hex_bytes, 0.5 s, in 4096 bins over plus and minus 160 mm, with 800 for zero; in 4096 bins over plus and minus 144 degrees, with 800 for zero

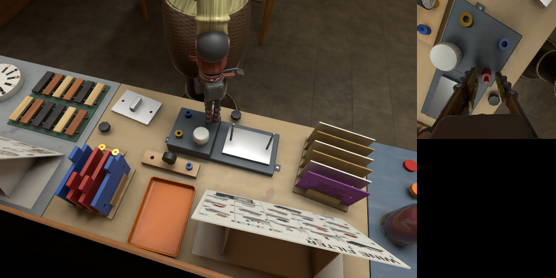R 16 689 498, 0 100 0, -26 0 97, 38. Base. Camera 785, 1 87 50, 100 -2 0

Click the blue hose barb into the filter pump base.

80E7F567B7FE7FF7F9B5B800800800
